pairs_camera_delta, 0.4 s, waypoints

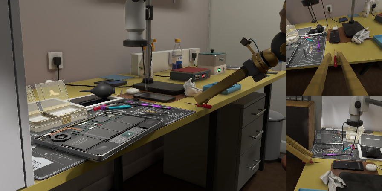R 216 7 1064, -67 48 56, 57 -14 81, 26. Camera 274, 0 -98 -22

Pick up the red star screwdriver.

position x=+25 y=+4 z=-18 rotation rx=+13.9 ry=+0.0 rz=+15.3
